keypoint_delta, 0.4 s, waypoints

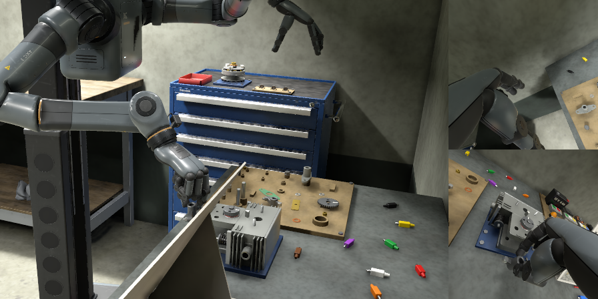R -52 448 964, 5 100 -1, 80 -4 -59, 4, tips 17 32 123, 25 60 124, 6 45 64, -14 43 57. L 211 159 1391, 0 100 0, -100 0 9, 96, tips 17 13 122, 29 -106 123, 6 -107 125, -18 -107 121. Base. Camera 522, 1 32 95, 100 -4 0

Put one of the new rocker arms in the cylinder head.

R486539472505499499493500499t504514496i499486495m500500500r500499501 B500500500
